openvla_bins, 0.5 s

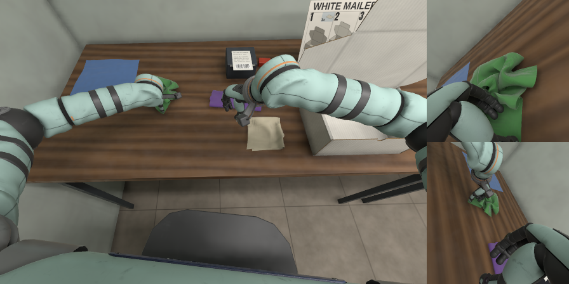R 54 -85 513, 1 47 88, -58 -72 39, 24, tips 13 21 104, 17 58 105, 4 57 105. L -204 -141 707, 2 47 88, 39 81 -44, 36, tips 13 -15 104, 17 -64 105, 3 -63 105. Base. Head 6 54. Camera 566, -1 -47 -88

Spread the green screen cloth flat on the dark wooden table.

128 128 128 128 128 128 76 128 128 128 128 128 128 128 128 128 128 127 127 128 128 128 117 128 128 128 129 128 129 128 127 129 128 128 128 128 128
